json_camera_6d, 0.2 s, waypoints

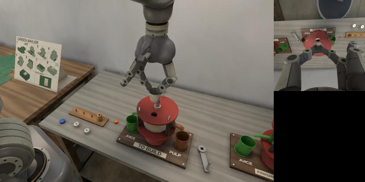R 57 -18 546, 2 79 62, -87 -29 40, 19, tips 0 -24 176, 30 101 174, 0 18 178, -30 106 172. Base. Camera 658, -3 -79 -61
{"arm": {"position": [0.057, -0.018, 0.546], "rotation": [-0.498, 0.546, -0.674, -0.867, -0.293, 0.403], "gripper": 0.019, "thumb": [0.000, -0.024, 0.176], "index": [0.030, 0.101, 0.174], "middle": [0.000, 0.018, 0.178], "ring": [-0.030, 0.106, 0.172]}, "base": [0.000, 0.000, 0.000]}

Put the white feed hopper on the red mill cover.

{"arm": {"position": [0.059, 0.006, 0.561], "rotation": [-0.499, 0.543, -0.675, -0.866, -0.289, 0.408], "gripper": 0.004, "thumb": [0.000, -0.014, 0.173], "index": [0.030, 0.107, 0.170], "middle": [0.000, 0.004, 0.172], "ring": [-0.030, 0.109, 0.169]}, "base": [0.000, 0.000, 0.000]}
